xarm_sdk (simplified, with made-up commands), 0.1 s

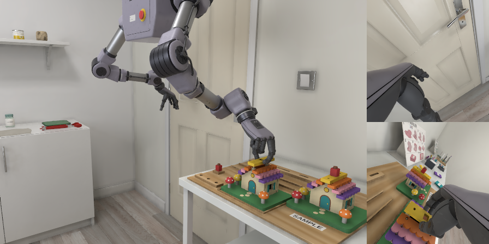R 132 -481 938, 2 -2 -100, 0 -100 2, 24, tips 16 26 125, 22 65 126, 5 65 125, -12 43 55, -28 41 51. L 329 387 997, 0 1 -100, -100 0 0, 96, tips 15 12 123, 26 -105 124, 5 -106 125, -16 -106 122, -40 -102 103. Base. Camera -639 -1058 1237, 59 79 -18, 80 -60 1
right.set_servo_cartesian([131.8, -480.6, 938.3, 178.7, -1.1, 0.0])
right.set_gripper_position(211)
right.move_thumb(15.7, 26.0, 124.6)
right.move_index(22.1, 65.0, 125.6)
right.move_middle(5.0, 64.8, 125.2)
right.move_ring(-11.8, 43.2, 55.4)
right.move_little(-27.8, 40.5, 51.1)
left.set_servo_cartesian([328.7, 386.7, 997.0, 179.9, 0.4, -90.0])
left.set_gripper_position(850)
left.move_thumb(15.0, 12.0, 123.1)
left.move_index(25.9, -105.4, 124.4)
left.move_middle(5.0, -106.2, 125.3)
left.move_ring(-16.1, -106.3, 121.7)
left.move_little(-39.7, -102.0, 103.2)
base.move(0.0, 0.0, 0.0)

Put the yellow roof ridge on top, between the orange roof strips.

right.set_servo_cartesian([131.8, -480.6, 937.3, 178.6, -1.1, 0.0])
right.set_gripper_position(80)
right.move_thumb(16.6, 35.2, 122.5)
right.move_index(22.1, 60.0, 124.4)
right.move_middle(5.0, 60.2, 123.9)
right.move_ring(-11.7, 43.3, 55.3)
right.move_little(-27.6, 40.6, 51.1)
left.set_servo_cartesian([328.6, 386.6, 997.0, 179.9, 0.4, -90.0])
base.move(0.0, -0.2, 0.0)
